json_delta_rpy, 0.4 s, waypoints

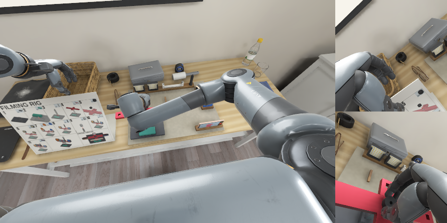R 479 57 169, 0 2 -100, 95 -31 -1, 18, tips 17 29 123, 25 62 124, 6 64 124, -14 43 56. L 509 300 359, 0 0 -100, -100 1 0, 49, tips 17 -14 123, 27 -80 125, 6 -80 125, -13 -40 67. Base. Head -10 58. Camera 117 -12 704, 52 -9 -85, -17 -98 0

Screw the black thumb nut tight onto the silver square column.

{"right": {"position": {"x": 0.4, "y": -1.0, "z": 0.9}, "rotation": {"roll": -0.7, "pitch": 0.0, "yaw": -14.9}, "grip": 0.03, "thumb": {"thumb_x": 3.8, "thumb_y": 23.6, "thumb_z": -8.5}, "index": {"index_x": -1.0, "index_y": -11.1, "index_z": -4.0}, "middle": {"middle_x": 0.0, "middle_y": -10.4, "middle_z": -4.3}, "ring": {"ring_x": 0.1, "ring_y": 0.1, "ring_z": 0.0}}, "left": {"position": {"x": 0.6, "y": -0.1, "z": 0.1}, "thumb": {"thumb_x": 0.1, "thumb_y": -0.4, "thumb_z": 0.0}, "index": {"index_x": -0.1, "index_y": -0.5, "index_z": 0.0}, "middle": {"middle_x": 0.0, "middle_y": -0.4, "middle_z": 0.0}, "ring": {"ring_x": 0.0, "ring_y": 0.0, "ring_z": 0.3}}, "head": {"pan": -0.1, "tilt": -0.1}}
